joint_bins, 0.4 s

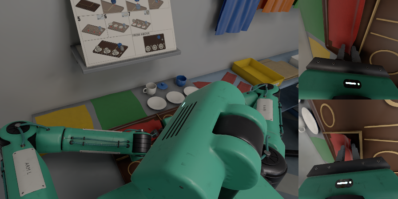R joints 84 59 -105 141 -143 78 1, 468 -225 31, 57 0 -82, -82 0 -57, 22. L joints 85 11 -103 122 46 -96 24, 465 -40 32, 57 1 -82, -82 0 -57, 22. Torso joints 543. Base. Camera -21 170 774, 64 -40 -65, -47 -88 8

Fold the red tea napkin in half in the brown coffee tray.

131 130 131 135 133 133 128 51 131 126 134 136 135 119 132 51 128 128 128 128
